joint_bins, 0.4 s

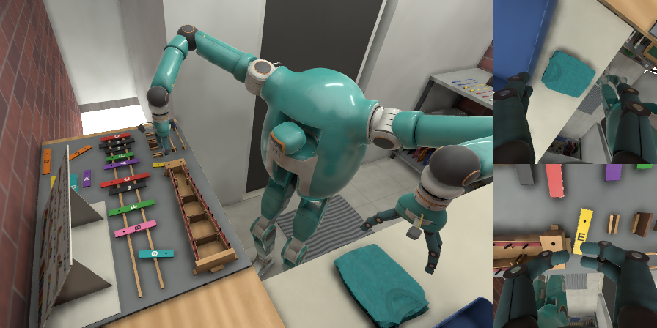R joints 83 102 -94 117 -84 66 -34, 344 -433 921, 0 -1 -100, -42 -91 0, 14, tips 0 -16 129, 12 15 131, -12 15 131. L joints -25 118 45 108 -62 91 -61, 339 403 1114, 0 0 -100, 0 -100 0, 126, tips 0 75 145, 12 -74 147, -12 -74 147. Torso joints 486. Base. Camera 872 348 1646, -62 -44 -65, -63 77 8

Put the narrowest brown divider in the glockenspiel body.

109 157 124 100 146 116 62 27 128 128 128 128 128 128 128 128 128 128 128 128 128 128 128 128 255 128 128 128 128 128 128 128 128 128 128 128 128 128
